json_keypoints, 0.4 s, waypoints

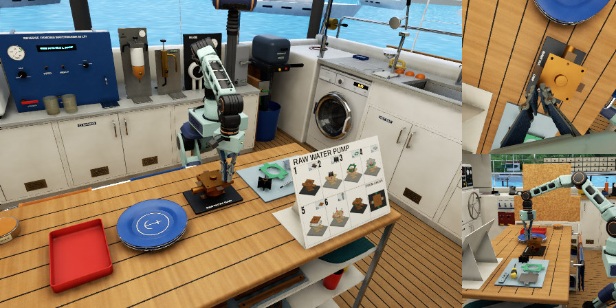R 580 -217 117, 1 -1 -100, -79 -61 0, 8. Base. Camera 1385 -662 745, -75 43 -50, 47 88 5
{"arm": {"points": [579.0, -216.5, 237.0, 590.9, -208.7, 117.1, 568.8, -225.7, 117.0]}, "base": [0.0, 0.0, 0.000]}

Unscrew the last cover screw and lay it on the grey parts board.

{"arm": {"points": [579.0, -217.3, 238.4, 581.7, -207.3, 118.4, 578.2, -227.2, 118.4]}, "base": [-0.1, 0.1, 0.000]}
